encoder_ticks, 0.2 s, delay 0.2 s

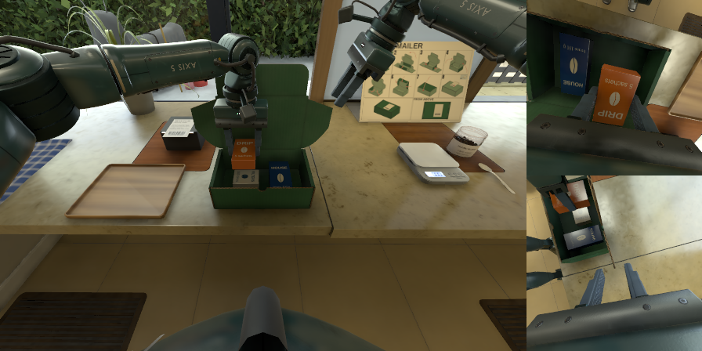R joints 108 31 -92 57 -64 88 -59, 605 -179 1146, 11 38 -92, 99 -6 10, 35. L joints 104 12 -100 67 -75 90 -126, 539 47 1039, -1 1 -100, 0 100 1, 54. Torso joints 402. Base. Head 0 42. Camera 113 0 1337, 74 0 -67, 0 -100 0
3275,2400,998,2693,1321,3045,1371,35,3227,2189,914,2816,1197,3070,613,54,402,0,0,2048,2048,2525

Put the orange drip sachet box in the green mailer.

3274,2400,998,2693,1321,3045,1371,35,3212,2190,889,2827,1194,3036,618,52,402,0,0,2048,2047,2525
